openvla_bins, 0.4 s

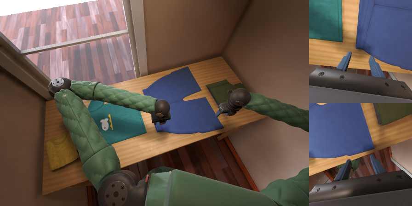R 425 71 876, -1 48 88, 99 -13 8, 56. L 36 124 903, 0 47 88, 98 -18 10, 53. Base. Camera 1001, 0 -47 -88

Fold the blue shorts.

151 164 171 128 122 118 112 139 149 158 128 129 133 114 128 128 128
